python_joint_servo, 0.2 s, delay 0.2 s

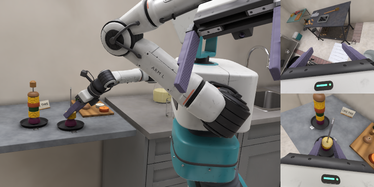R joints 71 61 -76 116 -142 80 77, 573 -336 65, 66 -24 -71, -35 -94 0, 45. L joints 119 -13 21 127 62 100 -91, 131 486 424, 24 71 -66, 78 -55 -31, 128. Torso joints 366. Base. Camera 243 891 494, 1 -97 -25, -100 -3 6
right.servo_j([1.245, 1.067, -1.318, 2.025, -2.475, 1.401, 1.344])
right.gripper.move(0.045)
left.servo_j([2.080, -0.229, 0.363, 2.209, 1.084, 1.737, -1.589])
left.gripper.move(0.128)
torso.move(0.366)
base.move(0.000, 0.000, 0.000)

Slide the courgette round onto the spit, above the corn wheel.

right.servo_j([1.233, 1.067, -1.323, 2.022, -2.489, 1.391, 1.352])
right.gripper.move(0.058)
